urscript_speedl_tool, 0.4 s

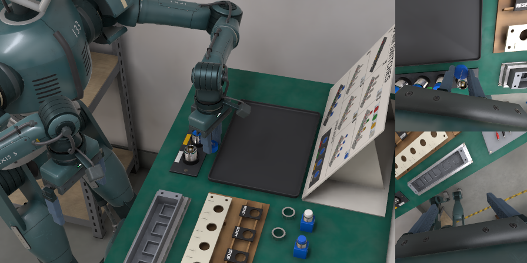R -270 954 839, 0 100 0, -57 0 -82, 110. L -15 1120 1146, 1 100 -1, -58 0 -81, 28. Base. Camera 1195, -3 68 73, 100 4 0

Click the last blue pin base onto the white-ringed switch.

speedl(in_tool([0.000, 0.000, 0.000, 0.00, 0.00, 0.00]), a=5) # right
rq_move(0) # right
speedl(in_tool([-0.108, 0.031, 0.000, 0.01, 0.01, -0.61]), a=5) # left
rq_move(215) # left
set_base([0.000, 0.000, 0.000])
